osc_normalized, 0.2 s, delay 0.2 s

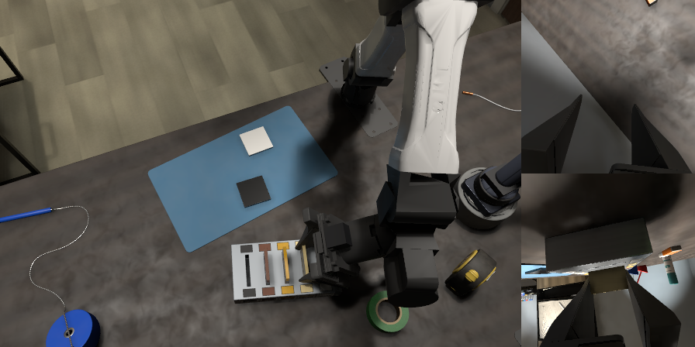R 340 -35 48, 75 -32 -58, 38 92 0, 49. L 372 303 154, 48 -14 -86, -81 -45 -38, 75. Camera 483 92 714, -21 -40 -89, -89 45 0

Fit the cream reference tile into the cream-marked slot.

[0.000, 0.000, -0.008, 0.007, 0.006, -0.001, -0.92, 0.000, 0.000, 0.000, 0.000, 0.000, 0.000, -1.00]
